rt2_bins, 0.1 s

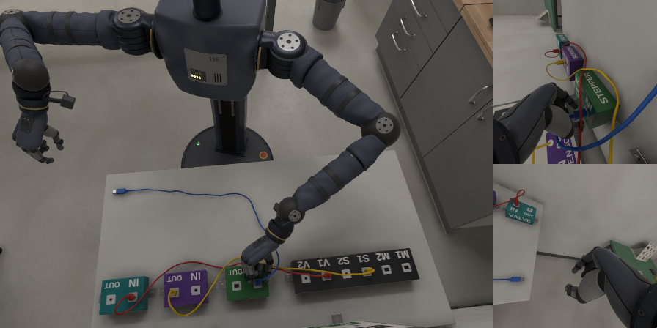R 451 -350 235, -1 0 -100, 98 -20 -1, 14, tips 15 26 124, 15 67 126, 7 43 74, -10 40 66, -21 39 60. L 649 258 76, 75 25 -61, -31 95 2, 15, tips 15 -26 125, 15 -68 125, 7 -43 72, -10 -40 66, -22 -40 59. Base. Camera 736 227 985, -43 -7 -90, -19 98 1

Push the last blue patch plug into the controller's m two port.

0 128 128 128 128 128 128 218 128 128 128 128 128 128 128 128 128 128 128 128 128 128 128 118 125 136 125 130 131 217 128 128 128 128 128 128 128 128 128 128 128 128 128 128 129 128 128 128
